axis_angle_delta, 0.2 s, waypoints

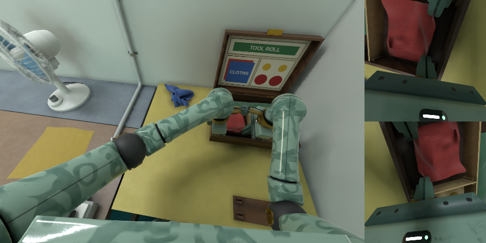R 481 -244 815, 22 19 -96, 98 -9 20, 2. L 487 -139 811, 17 -22 -96, -98 10 -19, 2. Base. Head 3 54. Camera 153 3 1329, 58 3 -81, 5 -100 0

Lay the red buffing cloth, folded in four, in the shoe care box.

right position: -0.2 0.0 -0.3; rotation: 0.05 1.00 -0.06 0.4; gripper: 0.5
left position: -0.2 0.1 -0.2; rotation: -0.02 0.73 0.69 0.7; gripper: 0.0
base: 0.0 0.0 0.0
head: 0.1 0.0
